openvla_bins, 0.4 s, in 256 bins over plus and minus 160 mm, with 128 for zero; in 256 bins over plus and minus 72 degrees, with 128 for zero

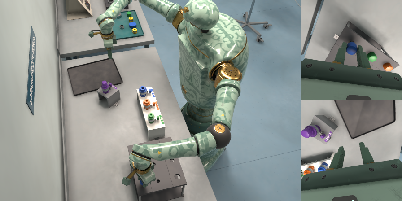R -230 -261 1560, 0 65 76, -19 -74 64, 40. L -32 328 1131, 0 65 76, -58 -62 53, 27. Base. Camera 1254, 0 -65 -76

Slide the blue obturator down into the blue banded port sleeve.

128 128 128 128 128 128 93 128 89 81 128 128 128 57 128 128 128
